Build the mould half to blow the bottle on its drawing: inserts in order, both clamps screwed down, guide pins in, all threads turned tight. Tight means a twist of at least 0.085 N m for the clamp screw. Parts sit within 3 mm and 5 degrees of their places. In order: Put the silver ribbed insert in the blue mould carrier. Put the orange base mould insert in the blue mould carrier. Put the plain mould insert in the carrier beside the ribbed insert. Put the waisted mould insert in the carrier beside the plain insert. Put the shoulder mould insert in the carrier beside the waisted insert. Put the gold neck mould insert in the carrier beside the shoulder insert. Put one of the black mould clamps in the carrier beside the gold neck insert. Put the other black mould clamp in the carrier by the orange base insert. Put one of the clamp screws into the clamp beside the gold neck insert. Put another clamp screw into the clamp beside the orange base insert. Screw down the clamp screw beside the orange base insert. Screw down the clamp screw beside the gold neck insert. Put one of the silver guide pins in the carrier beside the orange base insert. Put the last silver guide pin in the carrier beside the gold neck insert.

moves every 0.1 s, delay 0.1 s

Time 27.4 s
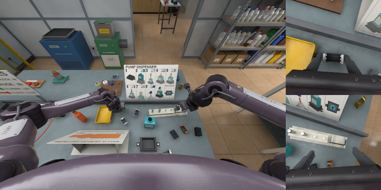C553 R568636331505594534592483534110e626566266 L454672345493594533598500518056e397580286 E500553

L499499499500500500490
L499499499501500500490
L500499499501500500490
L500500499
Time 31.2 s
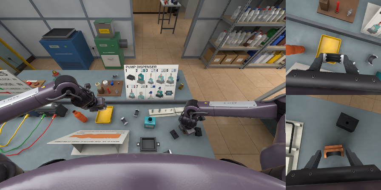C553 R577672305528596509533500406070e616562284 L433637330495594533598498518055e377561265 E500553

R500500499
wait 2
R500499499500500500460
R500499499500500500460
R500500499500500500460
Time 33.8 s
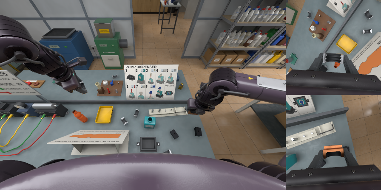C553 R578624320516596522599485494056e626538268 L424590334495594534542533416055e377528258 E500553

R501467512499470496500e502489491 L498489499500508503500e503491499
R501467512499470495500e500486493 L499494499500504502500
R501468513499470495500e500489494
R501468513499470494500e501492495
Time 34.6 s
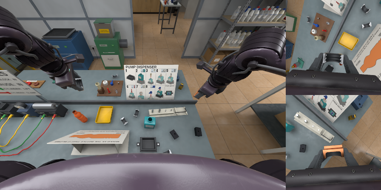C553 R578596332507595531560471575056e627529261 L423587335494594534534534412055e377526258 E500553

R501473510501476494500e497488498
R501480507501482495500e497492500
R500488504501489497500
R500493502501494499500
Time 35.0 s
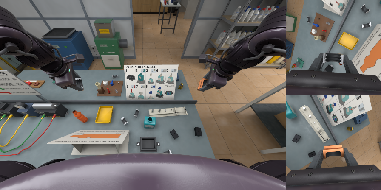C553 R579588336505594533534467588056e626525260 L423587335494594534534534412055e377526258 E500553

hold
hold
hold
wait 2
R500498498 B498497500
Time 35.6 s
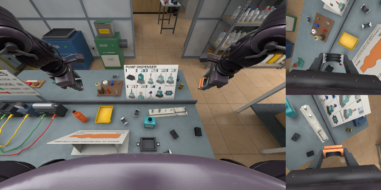C553 R579587336504594534533467589056e626525259 L423587335494594534534534412055e377526258 E500553

B495491500
B491483500
B487476500
B483470499
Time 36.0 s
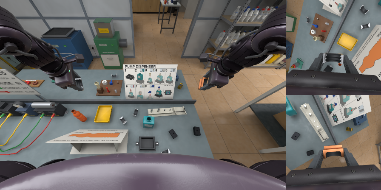C553 R579587335504594534532467589056e630526257 L424587334495594534534533412055e381526256 E500553

B479465499
B476459500
B474454500
B471450499
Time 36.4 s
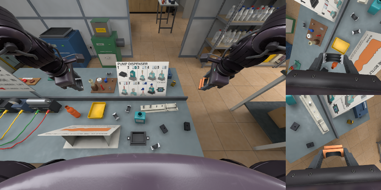C553 R579587336504594534533467588056e629526257 L423587334494594534534534412055e380526256 E500553

B469447499
B468444500
B467442500
B466440499
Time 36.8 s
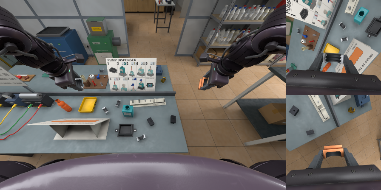C553 R579587336504594534533467588056e630526257 L423587334494594534534534412055e381526256 E500553

B466440499
B466441499
B467442499
B468444500
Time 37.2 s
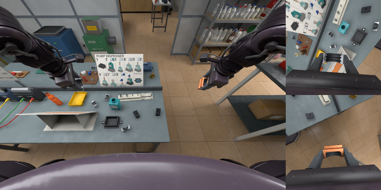C553 R579587336504594534533467588056e629526258 L423587335494594534534534412055e380526256 E500553

B470448500
B472451499
B475456499
B477461500
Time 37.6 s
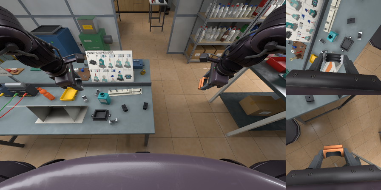C553 R579587336504594534533467588056e628525259 L423587335494594534534534412055e379526257 E500553

B480466500
B484472500
B488479500
B492486500
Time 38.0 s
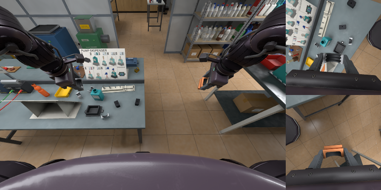C553 R578587336504594534533467588056e626525260 L423587335494594534534534412055e377526258 E500553

R497498500500500499500 B496493500
B499497501
B500496506
B500492513
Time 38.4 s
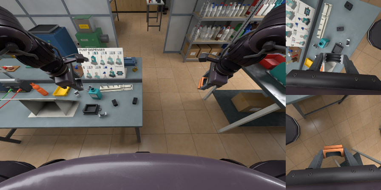C553 R578587336504594534532467589056e626525261 L423587335494594534534534412055e377526258 E500553

B501488520
B501483526
B500479532
B500475538
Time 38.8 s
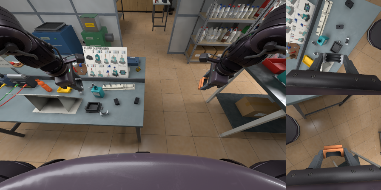C553 R579587336505594534532467589056e627525261 L423587335495594534534534412055e379526256 E500553

B501472544
B502469550
B502466555
B502462560
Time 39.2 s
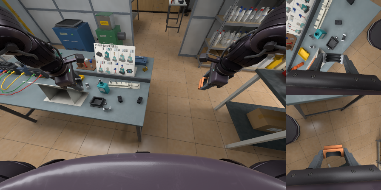C553 R579587336505594534532467589056e627525263 L423587335494594534534534412055e379526255 E500553

B502459564
B503457568
B503455572
B503453575
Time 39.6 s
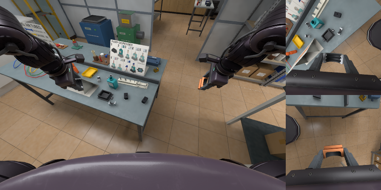C553 R579587336504594534532467589056e627525264 L423587335494594534534534412055e379526255 E500553

B504452577
B504451579
B504449581
B504449581
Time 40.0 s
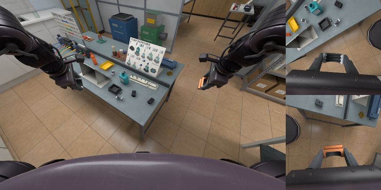C553 R579587336504594534532467589056e627525264 L423587335494594534534534412055e379526254 E500553

B504449582
B504449582
B504449581
B503450580
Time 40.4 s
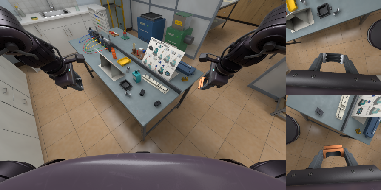C553 R579587336504594534532467589056e627525264 L423587335494594534534534412055e379526254 E500553

B503451578
B503452575
B503454572
B503457570
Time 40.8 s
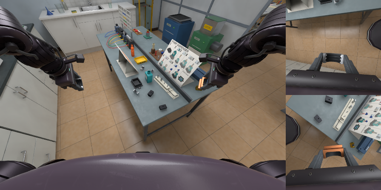C553 R579587336504594534532467589056e627525264 L423587335494594534534534412055e379526255 E500553

B503459566
B502461561
B502464557
B502468552
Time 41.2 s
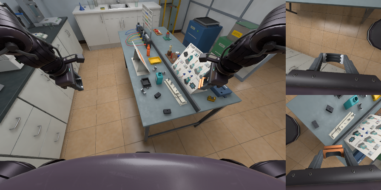C553 R579587336504594534532467589056e627525263 L423587335494594534534534412055e378526255 E500553

B501472546
B501475540
B501478534
B500482528
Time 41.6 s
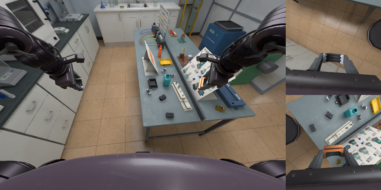C553 R579587336504594534532467589056e626525261 L423587335494594534534534412055e378526257 E500553

B500486522
B500491515
B500495508
hold
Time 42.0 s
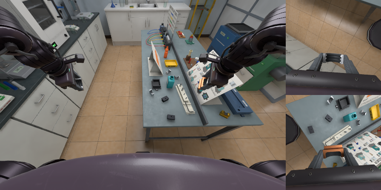C553 R578587336504594534532467589056e625525260 L423587335494594534534534412055e377526258 E500553

B500497500
B500493500
B500488500
B500483500
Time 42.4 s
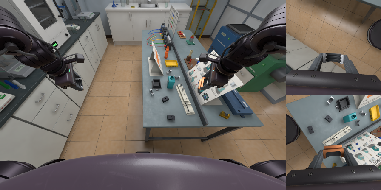C553 R579587336505594534532467589056e628525260 L423587335495594534534534412055e379526258 E500553

B500479500
B500476500
B500472500
B500468500
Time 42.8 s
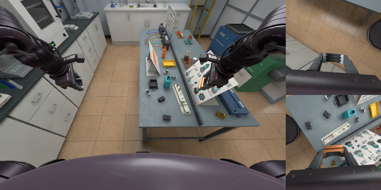C553 R579587336504594534532467589056e628525260 L423587335494594534534534412055e379526258 E500553

B500464500
B500461500
B500457500
B500454500
